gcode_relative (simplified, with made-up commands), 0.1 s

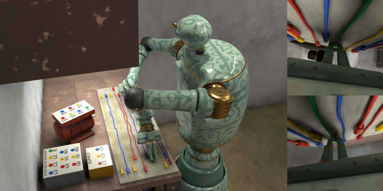R 385 -438 30, 10 -75 -65, 99 12 0, 12. L 306 160 29, -10 76 -64, -99 -13 0, 12. Base. Camera 474 1096 1020, -11 -82 -56, -99 13 0

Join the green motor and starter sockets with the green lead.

T1 G91 G1 X3.1 Y2.8 Z13.2 A2.3 B-1.5 C-2.0 S0.0
T2 G91 G1 X6.6 Y-1.6 Z11.8 A-2.1 B-2.0 C1.6 S0.0
